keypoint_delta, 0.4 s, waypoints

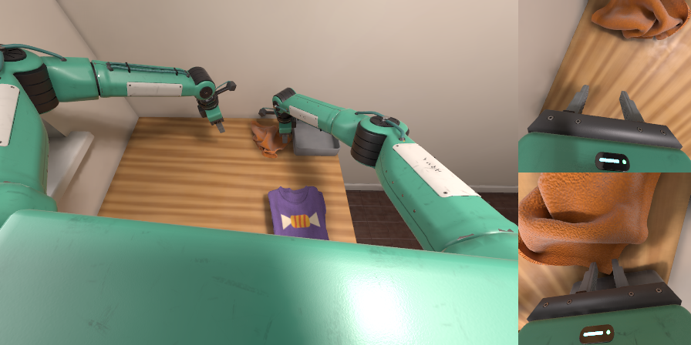R 116 712 589, 11 99 0, 4 -1 100, 28. L -157 595 567, 9 98 18, 35 14 -93, 60. Base. Head 6 60. Camera 735, 0 87 50, 100 0 0

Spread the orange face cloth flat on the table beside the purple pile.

R500508500500500500500500500 L500500500 B500500500
